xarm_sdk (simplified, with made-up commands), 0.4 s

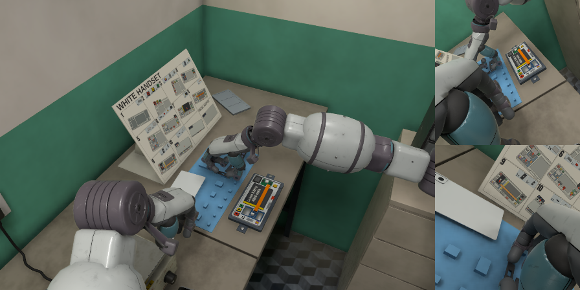R 706 -526 11, 3 0 -100, 100 0 3, 13, tips 24 34 134, 26 80 136, 8 54 92. L 641 -190 154, 0 0 -100, -2 100 0, 30, tips 21 -33 153, 30 -83 155, 6 -83 154. Base. Camera 368 145 786, 35 -66 -66, -88 -47 0
right.set_servo_cartesian([706.5, -525.6, 11.3, 178.1, 0.1, 90.0])
right.set_gripper_position(91)
right.move_thumb(24.0, 34.0, 133.7)
right.move_index(25.8, 80.2, 136.2)
right.move_middle(8.0, 54.1, 92.4)
left.set_servo_cartesian([641.1, -189.6, 153.8, -179.9, -0.1, -178.7])
left.set_gripper_position(216)
left.move_thumb(21.0, -32.6, 153.1)
left.move_index(29.7, -83.2, 154.6)
left.move_middle(6.0, -83.3, 154.0)
base.move(0.0, 0.0, 0.0)

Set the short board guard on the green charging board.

right.set_servo_cartesian([706.5, -525.6, 10.8, 178.1, 0.1, 90.0])
right.set_gripper_position(0)
right.move_thumb(24.5, 35.9, 132.6)
right.move_index(26.8, 76.7, 134.1)
right.move_middle(9.0, 54.1, 88.4)
left.set_servo_cartesian([641.4, -189.9, 153.3, -179.9, -0.1, -178.7])
left.move_thumb(21.0, -32.7, 152.6)
left.move_index(29.7, -83.3, 154.2)
left.move_middle(6.0, -83.5, 154.1)
